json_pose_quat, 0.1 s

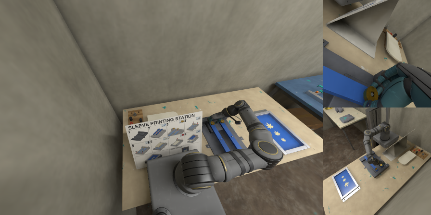R 342 -316 57, 0 0 -100, 36 93 0, 22, tips 13 19 105, 18 55 106, 4 53 105. Base. Camera 14 141 737, 62 -14 -77, -22 -98 0
{"arm": {"position": [0.342, -0.316, 0.057], "rotation": [0.000, -0.182, -0.983, -0.002], "gripper": 0.022, "thumb": [0.013, 0.019, 0.105], "index": [0.018, 0.055, 0.106], "middle": [0.004, 0.053, 0.105]}, "base": [0.000, 0.000, 0.000]}

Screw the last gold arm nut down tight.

{"arm": {"position": [0.341, -0.316, 0.057], "gripper": 0.004, "thumb": [0.015, 0.047, 0.095], "index": [0.017, 0.036, 0.098], "middle": [0.004, 0.044, 0.101]}}
